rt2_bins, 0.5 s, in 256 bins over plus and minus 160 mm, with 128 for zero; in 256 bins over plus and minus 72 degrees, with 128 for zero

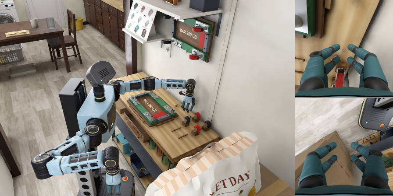R 232 -450 162, 1 0 -100, -16 99 0, 33, tips 19 -25 131, 19 25 131, -19 25 131, -19 -25 131. L 609 344 68, 1 0 -100, 63 78 1, 17, tips 19 16 131, 19 -17 131, -19 -17 131, -19 17 131. Base. Camera 445 -1081 1129, -8 82 -57, 99 11 1

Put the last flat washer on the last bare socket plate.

0 128 128 128 128 128 128 179 128 128 128 128 128 128 128 128 128 128 128 128 129 129 109 128 128 128 223 128 128 128 128 128 128 128 129 128 128 127 128 128 128 128
